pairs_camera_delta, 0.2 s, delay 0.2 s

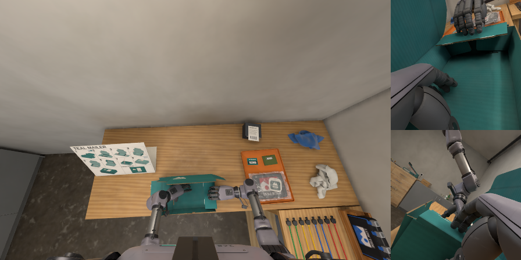R 113 419 824, -63 36 69, -78 -21 -60, 54, tips 15 9 125, 23 77 125, 5 80 126, -13 76 122, -34 74 110. L -83 435 878, 25 52 82, -77 62 -16, 96, tips 15 13 123, 26 -105 124, 5 -106 125, -16 -106 122, -40 -102 103. Base. Head 0 69. Camera 1793, 0 -36 -93

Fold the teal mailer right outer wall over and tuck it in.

R: position x=+2 y=+2 z=+6 rotation rx=+0.0 ry=+8.3 rz=-3.3 grip=-7 thumb thumb_x=+0 thumb_y=+3 thumb_z=-1 index index_x=+0 index_y=-6 index_z=-1 middle middle_x=+0 middle_y=-5 middle_z=-1 ring ring_x=+0 ring_y=-1 ring_z=+0 little little_x=+0 little_y=+0 little_z=+0 | L: position x=+0 y=+7 z=+9 rotation rx=+0.3 ry=+1.3 rz=+0.3 grip=-7 thumb thumb_x=-8 thumb_y=-12 thumb_z=+2 index index_x=+0 index_y=+0 index_z=+0 middle middle_x=+0 middle_y=+0 middle_z=+0 ring ring_x=+1 ring_y=+7 ring_z=+2 | head pan=-0.1 tilt=+0.0
